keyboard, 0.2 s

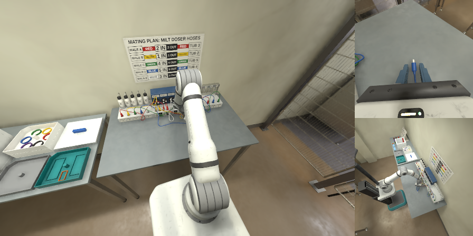R 158 709 608, 67 71 -21, -31 1 -95, 28. Base. Head -17 47. Camera 747, 0 73 68, 100 0 0

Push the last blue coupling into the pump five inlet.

> d4 f14 s1
